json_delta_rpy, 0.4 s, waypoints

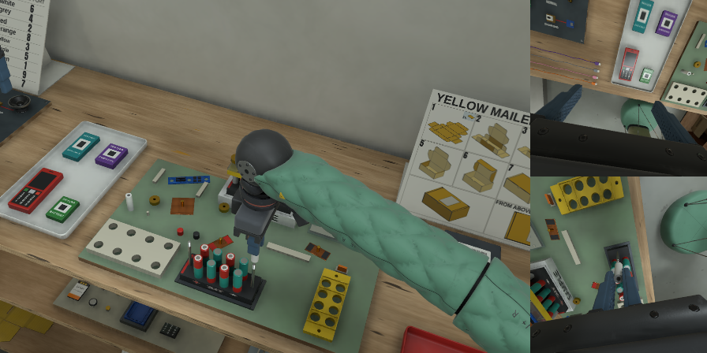R 676 -130 973, 0 0 -100, -100 3 0, 13. L 748 477 1113, 0 0 -100, 0 -100 0, 110. Camera 122 -286 1689, 70 19 -69, 33 -94 7

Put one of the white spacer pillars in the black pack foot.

{"right": {"position": {"x": 1.0, "y": 0.3, "z": -35.4}, "rotation": {"roll": -0.1, "pitch": -0.4, "yaw": 0.0}, "grip": 0.01}, "left": {"position": {"x": 0.0, "y": 0.5, "z": -0.2}}}
